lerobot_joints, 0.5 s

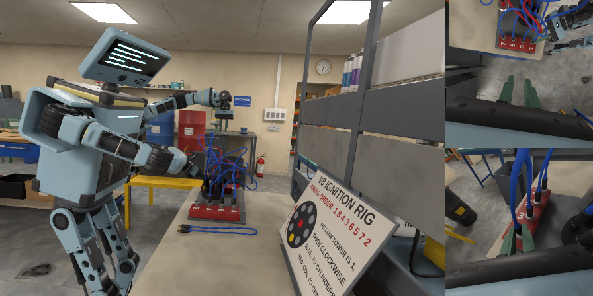R joints 82 -9 -102 86 13 -63 83, 441 229 89, 67 48 -57, 59 -81 0, 13. L joints 140 52 -123 71 -54 91 100, 516 400 351, -1 -26 -96, -100 7 -1, 21. Torso joints 494. Base. Camera 610 -932 455, -7 98 -16, 100 8 5
{"right_j1.pos": 81.6, "right_j2.pos": -8.8, "right_j3.pos": -102.5, "right_j4.pos": 86.2, "right_j5.pos": 12.8, "right_j6.pos": -62.6, "right_j7.pos": 82.8, "right_grip.pos": 12, "left_j1.pos": 140.0, "left_j2.pos": 52.0, "left_j3.pos": -123.3, "left_j4.pos": 70.9, "left_j5.pos": -53.6, "left_j6.pos": 91.3, "left_j7.pos": 100.1, "left_grip.pos": 19, "t1.pos": 493.6, "forward.pos": 0.0, "left.pos": 0.0, "turn_left.pos": 0.0}

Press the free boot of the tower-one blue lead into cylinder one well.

{"right_j1.pos": 81.4, "right_j2.pos": -9.1, "right_j3.pos": -103.5, "right_j4.pos": 85.1, "right_j5.pos": 12.9, "right_j6.pos": -61.8, "right_j7.pos": 83.4, "right_grip.pos": 0, "left_j1.pos": 139.9, "left_j2.pos": 51.9, "left_j3.pos": -123.2, "left_j4.pos": 70.6, "left_j5.pos": -53.6, "left_j6.pos": 91.3, "left_j7.pos": 100.0, "left_grip.pos": 19, "t1.pos": 493.5, "forward.pos": 0.2, "left.pos": -0.1, "turn_left.pos": 0.0}
